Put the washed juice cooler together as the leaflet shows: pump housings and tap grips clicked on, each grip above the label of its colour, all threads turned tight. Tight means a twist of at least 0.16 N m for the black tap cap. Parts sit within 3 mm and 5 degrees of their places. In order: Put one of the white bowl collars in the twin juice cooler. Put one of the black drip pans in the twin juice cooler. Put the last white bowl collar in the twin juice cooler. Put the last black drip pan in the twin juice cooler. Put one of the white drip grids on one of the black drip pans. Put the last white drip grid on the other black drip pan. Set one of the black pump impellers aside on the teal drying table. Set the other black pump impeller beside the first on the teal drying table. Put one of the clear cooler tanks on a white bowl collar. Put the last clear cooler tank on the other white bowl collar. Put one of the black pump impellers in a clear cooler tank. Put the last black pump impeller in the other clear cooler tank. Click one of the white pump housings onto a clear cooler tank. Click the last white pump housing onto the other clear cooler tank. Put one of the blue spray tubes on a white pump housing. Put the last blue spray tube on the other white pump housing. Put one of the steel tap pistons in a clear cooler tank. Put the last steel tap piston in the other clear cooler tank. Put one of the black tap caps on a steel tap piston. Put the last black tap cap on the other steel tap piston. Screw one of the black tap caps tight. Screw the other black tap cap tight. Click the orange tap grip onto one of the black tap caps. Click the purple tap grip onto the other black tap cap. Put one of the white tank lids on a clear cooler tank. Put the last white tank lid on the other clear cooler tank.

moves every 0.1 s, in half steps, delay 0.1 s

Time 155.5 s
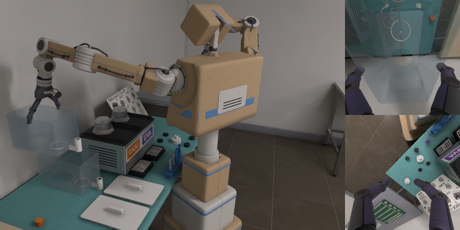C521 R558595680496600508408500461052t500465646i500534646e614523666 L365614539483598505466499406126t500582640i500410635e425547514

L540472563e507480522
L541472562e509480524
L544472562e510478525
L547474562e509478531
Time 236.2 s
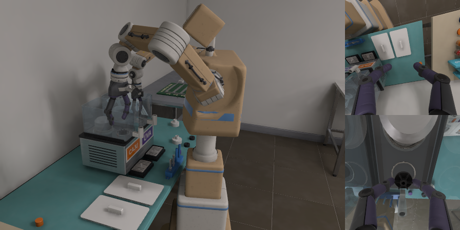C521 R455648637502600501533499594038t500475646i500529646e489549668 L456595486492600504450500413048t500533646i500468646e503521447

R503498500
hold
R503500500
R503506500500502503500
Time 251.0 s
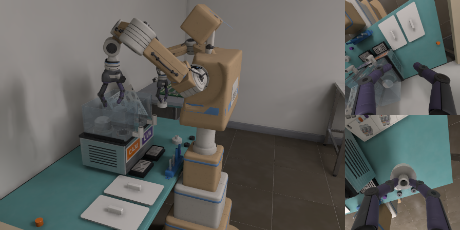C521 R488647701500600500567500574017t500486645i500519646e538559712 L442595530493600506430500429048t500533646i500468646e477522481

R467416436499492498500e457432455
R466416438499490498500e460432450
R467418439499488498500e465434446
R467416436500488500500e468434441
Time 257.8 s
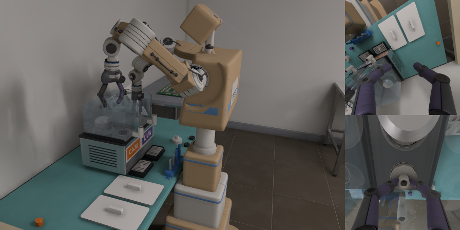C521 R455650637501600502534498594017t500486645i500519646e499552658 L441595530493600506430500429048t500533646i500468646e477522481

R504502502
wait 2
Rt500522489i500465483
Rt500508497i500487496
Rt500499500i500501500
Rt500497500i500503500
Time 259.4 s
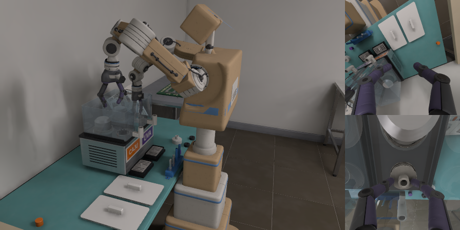C521 R455648637501600502534498594036t500474646i500526646e499551658 L441595530493600506430500429048t500533646i500468646e477522481

R504412499
R506410501
R507412502
R522414505
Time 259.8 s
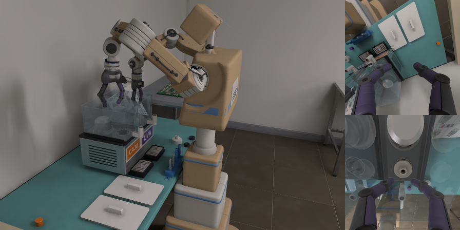C521 R455630637501600502534498594036t500474646i500526646e503540658 L441595530493600506430500429048t500533646i500468646e477522481

R545418508499500498500
R574436513
R595458519
R602492529
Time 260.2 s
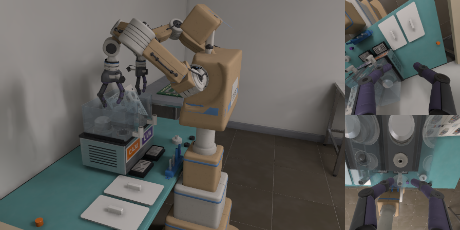C521 R464613638501600501534499594036t500474646i500526646e511528664 L441595530494600506430500429048t500533646i500468646e477521481

R599524534499500498500
R584554538
R568576540499500498500
R555588540
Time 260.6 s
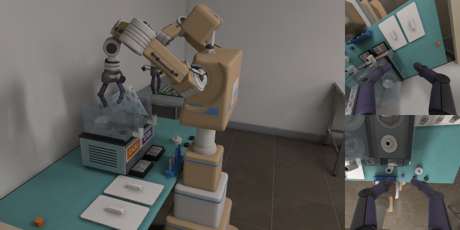C521 R483617645500600501534499594036t500474646i500526646e519528681 L442595530493600506430500429048t500533646i500468646e477522481

R546590542
R544588542
R545590546498500501500
R549588548
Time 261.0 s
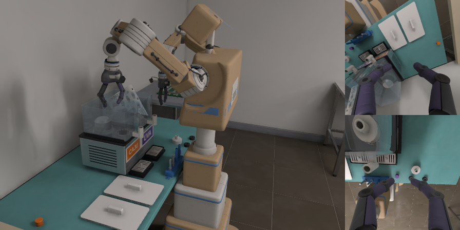C521 R493637654501600501534499594036t500474646i500526646e519540692 L441595530493600506430500429048t500533646i500468646e477522481

R553584547
R555580543e530578550
R558582541e540594550
R554586536e542592543
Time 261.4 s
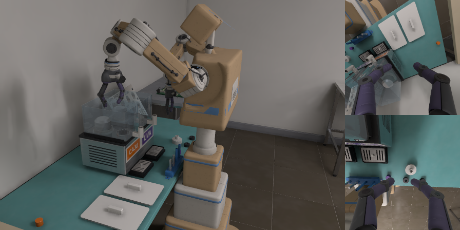C521 R504656664501600500534500594036t500474646i500526646e524555703 L441595530493600506430500429048t500533646i500468646e477522481

R551592531
R537594521e532580518
R528596513e527580509
R518582506
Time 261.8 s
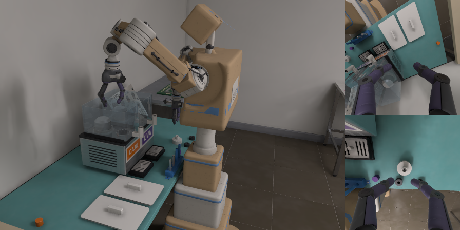C521 R514676670501600500534500594036t500474646i500526646e532574709 L442595530493600506430500429048t500533646i500468646e477522481

R510562503
R503532500
hold
R500498497
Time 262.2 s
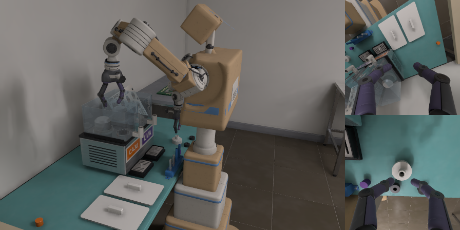C521 R516690672501600500534500594036t500474646i500526646e534584709 L441595530493600506430500429048t500533646i500468646e477521481

hold
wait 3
R500498497
hold
hold
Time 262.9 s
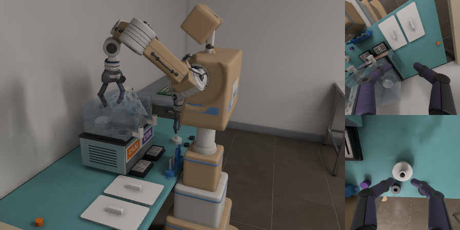C521 R516690671500600500534500594036t500474646i500526646e534584708 L442595530493600506430500429048t500533646i500468646e477521481

R502496499
hold
R502510499
R502534499
R503546500
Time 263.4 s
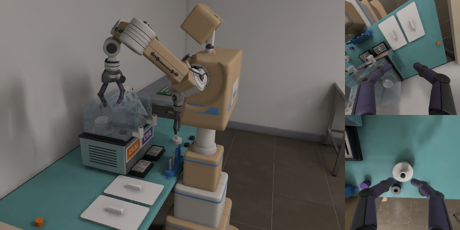C521 R516692671500600500534500594036t500474646i500526646e534585708 L442595530493600506430500429048t500533646i500468646e477521481

R503546500
R503534500
R502514499
R502502499
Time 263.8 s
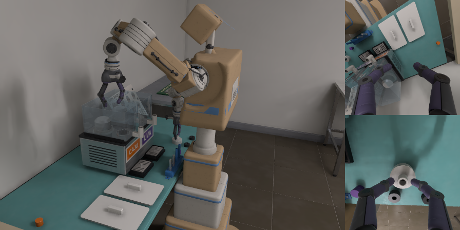C521 R516701671501600500534500594036t500474646i500526646e533591706 L441595530493600506430500429048t500533646i500468646e477521481

hold
hold
Rt500505500i500496500
hold
Rt500505500i500496500
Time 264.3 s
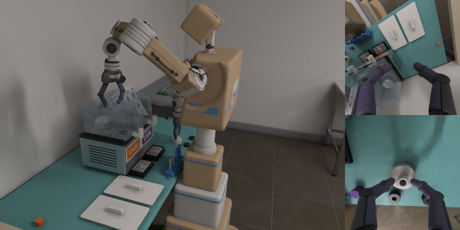C521 R516701671500600500534500594032t500476646i500525646e533592706 L442595530493600506430500429048t500533646i500468646e477521481

Rt500505500i500496500
Rt500505500i500496500
Rt500505500i500496500
Rt500505500i500496500
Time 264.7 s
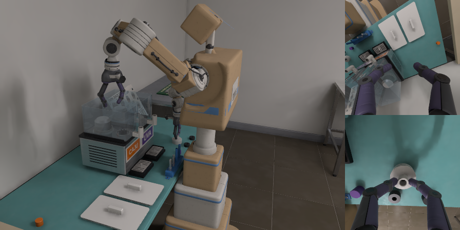C521 R516701671500600500534500594022t500482646i500520646e533592706 L442595530493600506430500429048t500533646i500468646e477521481

Rt500506498i500491497
Rt500517492i500474488
Rt500527484i500460476
Rt500529483i500458474
